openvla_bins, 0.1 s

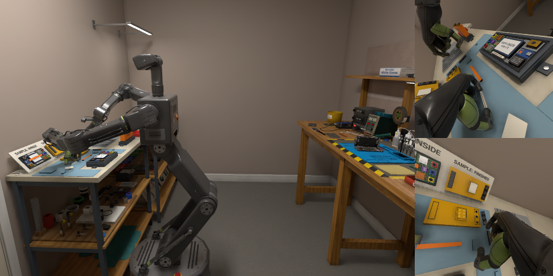R -735 28 1644, 1 97 25, -84 -13 53, 29, tips 16 16 107, 16 77 108, 6 43 74, -10 40 66, -21 39 60. L -767 150 1488, 1 97 25, -27 25 -93, 27, tips 17 -18 107, 16 -77 108, 6 -44 67, -9 -40 60, -21 -40 54. Base. Camera 518, -1 -97 -25

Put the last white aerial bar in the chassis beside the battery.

128 124 130 128 128 128 78 128 128 128 128 128 128 128 128 128 128 128 128 128 128 128 128 126 127 128 128 128 34 128 128 128 128 128 128 128 128 127 127 127 127 128 128 127 128 128 128
